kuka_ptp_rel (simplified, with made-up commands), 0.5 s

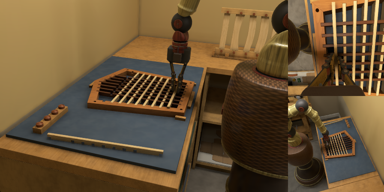R joints 7 6 47 110 1 17 -102, 411 -47 60, -2 1 -100, 100 6 -2, 9. Torso joints 249. Base. Camera 181 1062 537, 29 -86 -42, -94 -34 4

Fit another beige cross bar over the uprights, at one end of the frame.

PTP_REL {A1 0.00, A2 -0.19, A3 -0.05, A4 0.15, A5 0.05, A6 0.06, A7 -0.05}
GRIP(0.2)
